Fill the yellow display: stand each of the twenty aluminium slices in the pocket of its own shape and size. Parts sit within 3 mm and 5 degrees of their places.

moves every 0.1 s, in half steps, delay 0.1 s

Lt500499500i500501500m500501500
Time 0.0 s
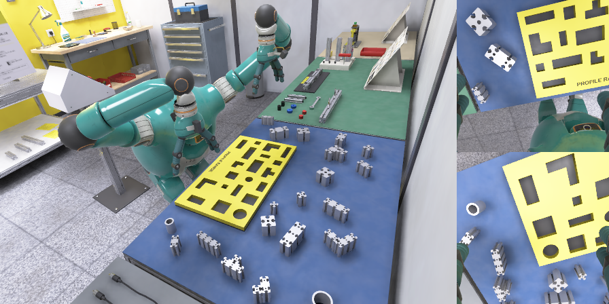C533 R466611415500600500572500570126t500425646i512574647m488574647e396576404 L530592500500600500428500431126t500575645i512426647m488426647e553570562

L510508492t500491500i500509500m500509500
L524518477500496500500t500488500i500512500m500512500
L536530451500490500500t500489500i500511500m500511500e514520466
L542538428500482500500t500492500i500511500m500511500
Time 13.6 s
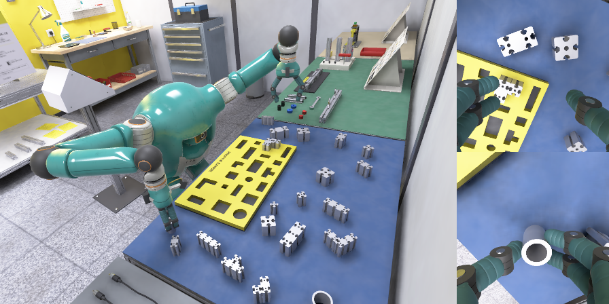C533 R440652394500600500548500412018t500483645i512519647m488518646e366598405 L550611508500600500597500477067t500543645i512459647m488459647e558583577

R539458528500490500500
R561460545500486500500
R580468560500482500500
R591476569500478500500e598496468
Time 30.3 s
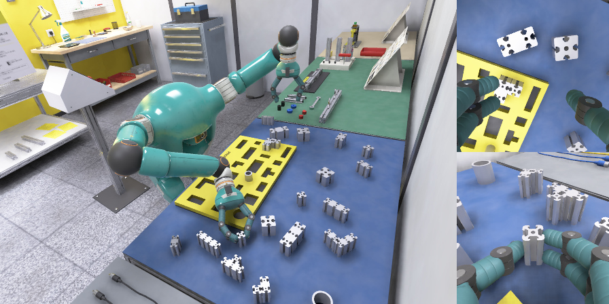C533 R494656378523540411403500475015t500484645i512517646m488516646e423596399 L550611508500600500597500477067t500543645i512459647m488459647e558583577

R500512502
R500500500t500511496i500491497m500490497
hold
hold
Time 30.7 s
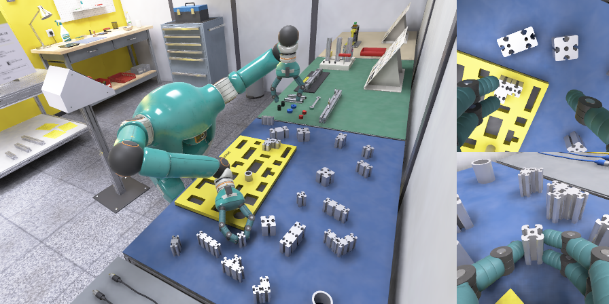C533 R494656378523540411403500475015t500484645i512516646m488516646e424596399 L550611509500600500597500477067t500543645i512459647m488459647e558583577

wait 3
R500498500t500506498i500495499m500495499
Rt500501500i500499500m500499500
R500496502t500499500i500501500m500501500
R499496506t500497500i500503500m500502500
R497486512t500497500i500504500m500504500
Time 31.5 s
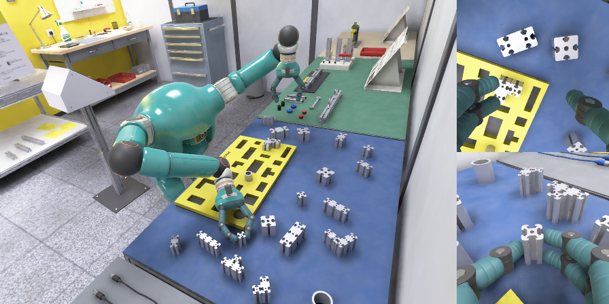C533 R494656378523540411403500475018t500482646i512518646m488518647e423596399 L550611508500600500597500477067t500543645i512459647m488459647e558583577

R496474516t500494500i500506500m500506500
R498458510504500501500i500504500
R500450500512502503500t500496500
R502460492529502507500i500501500
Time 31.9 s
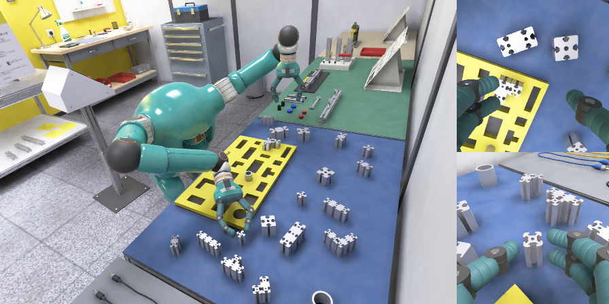C533 R493651381522541412403500475028t500477646i512523646m488523647e422593399 L551611509500600500597500477067t500543645i512459647m488459647e558583577

R501478488547500511500i500501500
R501486486556500513500
R504488484558500514500
R506490485558500514500e491492502
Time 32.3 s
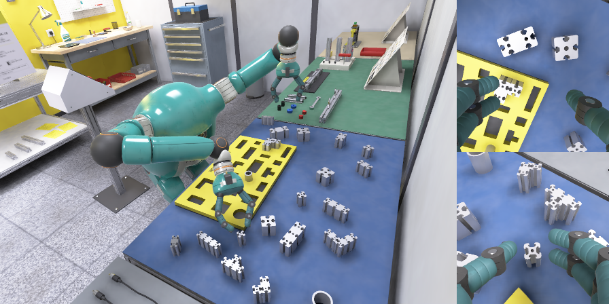C533 R493645379516572432403500476031t500475646i512524646m488524647e413588399 L550611508500600500597500477067t500543645i512459647m488459647e558583577

R504492484558500514500e503494503
R503492486558500514500
R503494486558500514500
R503496488551500512500
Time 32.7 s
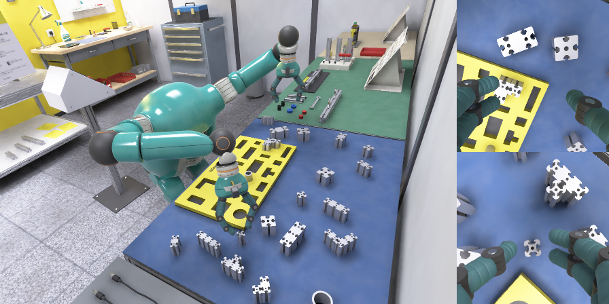C533 R494644376507595470403500476032t500475646i512524646m488524647e416588400 L550611509500600500597500477067t500543645i512459647m488459647e558583577

R502498490541500510500
R502498492529500507500
R499500494519500505500
hold
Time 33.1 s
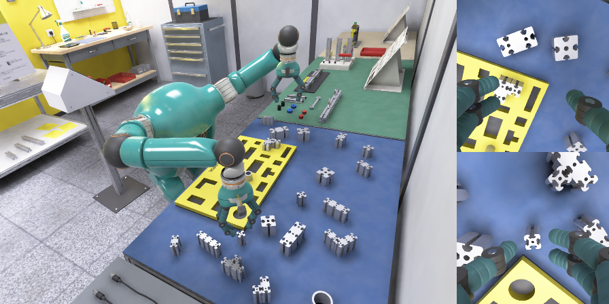C533 R495643375501600497403500476032t500475646i512524646m488524647e424591400 L551611508500600500597500477067t500543645i512459647m488459647e558583577

R500500498502500500500
hold
R500500500
R500502500
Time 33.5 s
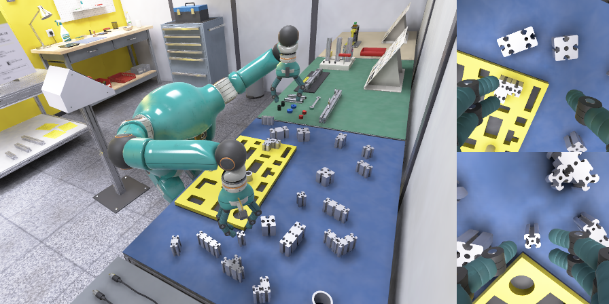C533 R495643375500600500403500476032t500475646i512524646m488524647e424592400 L550611508500600500597500477067t500543645i512459647m488459647e558583577

R499510504500498500500
R498518508500494500500
R498522508500492500500
R500522508500494500500
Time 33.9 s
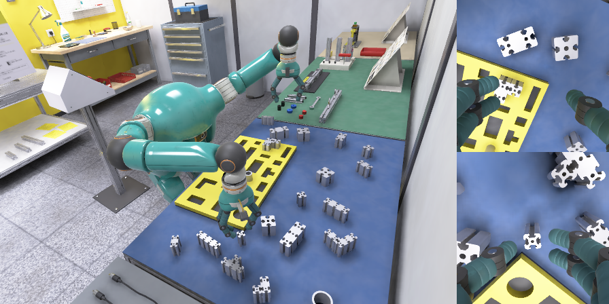C533 R494646376500600500404500472032t500475646i512524646m488524647e423593399 L550611508500600500597500477067t500543645i512459647m488459647e558583577

R501526506500496500500
R500530502
R498526500
R500518500
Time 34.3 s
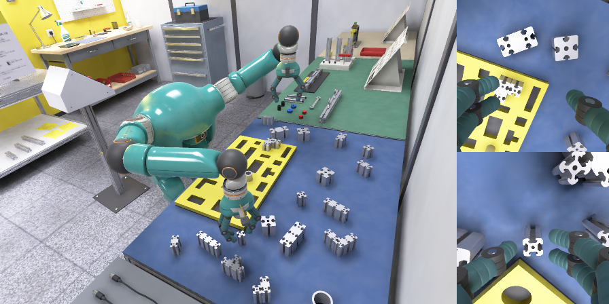C533 R494651377500600500404500470032t500475646i512524646m488524647e423595399 L550611508500600500597500477067t500543645i512459647m488459647e558583577

R502510500
hold
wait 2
Rt500509500i500492500m500491500
Rt500512500i500488500m500488500
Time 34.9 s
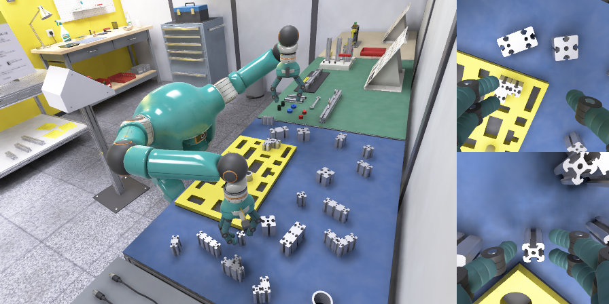C533 R495653377500600500404500470031t500476646i512524646m488524647e423596398 L550611508500600500597500477067t500543645i512459647m488459647e558583577

Rt500503500i500498500m500498499
Rt500505498i500496499m500495498
Rt500510495i500493497m500491496
Rt500515494i500488496m500487496
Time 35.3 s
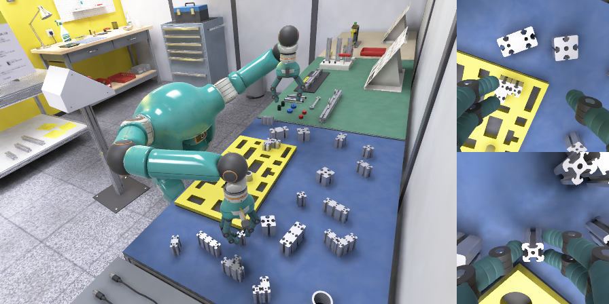C533 R495653377500600500404500470018t500482646i512518647m488517646e423596398 L550611508500600500597500477067t500543645i512459647m488459647e558583577

R498490500
R500474502
R497462520500494500500
R490456551500482500500
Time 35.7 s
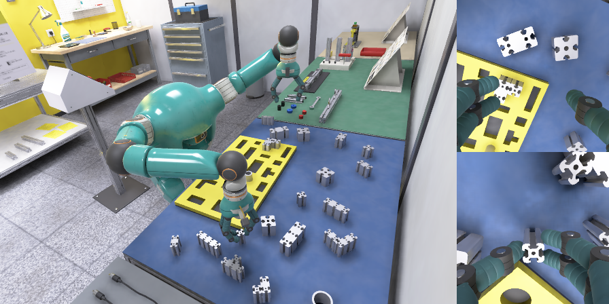C533 R494650378500600500405500470015t500484645i512516646m488516646e422594399 L550611508500600500597500477067t500543645i512459647m488459647e558583577

R483458582500470500500e466466504
R479466608500460500500
R476476622500456500500
R475484626502454500500
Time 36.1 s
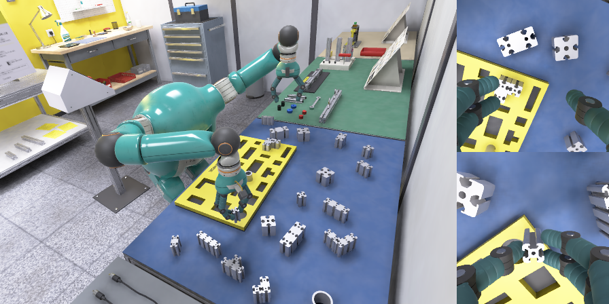C533 R491642393500600499413500451015t500484645i512516646m488516646e416589399 L550611509500600500597500477067t500543645i512459647m488459647e558583577

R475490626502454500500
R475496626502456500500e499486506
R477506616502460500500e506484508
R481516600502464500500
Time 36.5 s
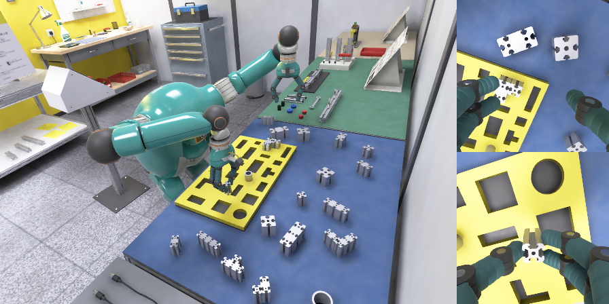C533 R484640424501600499437500423015t500484645i512516646m488516646e413584401 L550611508500600500597500477067t500543645i512459647m488459647e558583577

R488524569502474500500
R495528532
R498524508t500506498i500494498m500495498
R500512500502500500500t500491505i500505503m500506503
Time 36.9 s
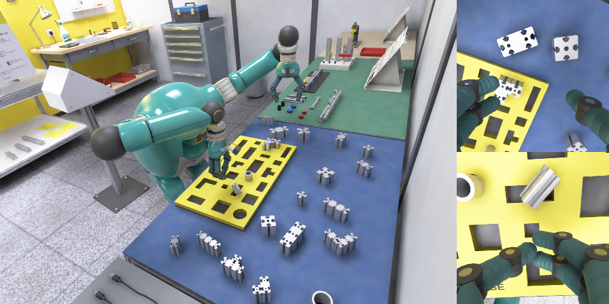C533 R482645435500600499449500414000t500496640i512507643m488506643e415585401 L551611509500600500597500477067t500543645i512459647m488459647e558583577

Rt500495503i500503502m500503502
R500500500t500492504i500505503m500505503
Rm500503502
R500496500t500490501i500508501m500509501
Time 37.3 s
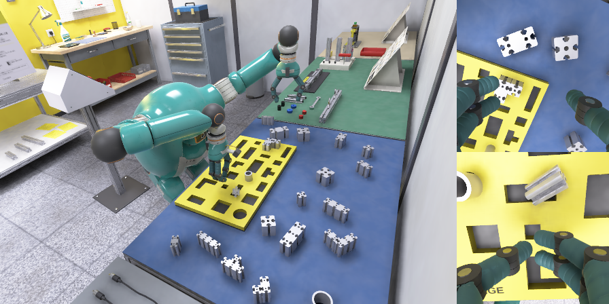C533 R482646436500600500449500414002t500490644i512510645m488509645e415586400 L550611509500600500597500477067t500543645i512459647m488459647e558583577

R500486500t500487501i500512501m500512501
R500474500
R500460500m500506500
R503454497500506500500t500498500
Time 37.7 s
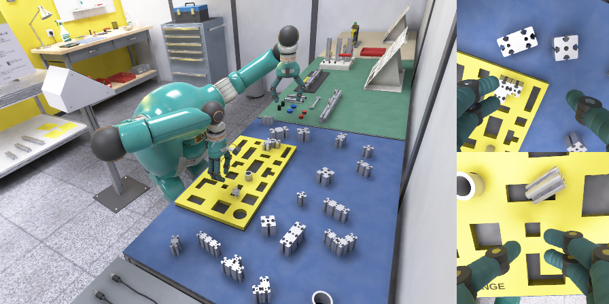C533 R481642436500600500449500414028t500477646i512521647m488521647e415584401 L550611508500600500597500477067t500543645i512459647m488459647e558583577

R507462489503524497500
R510478482504540493500m500501500
R512490476504552493500e482494500
R514494475506558491500e481492502
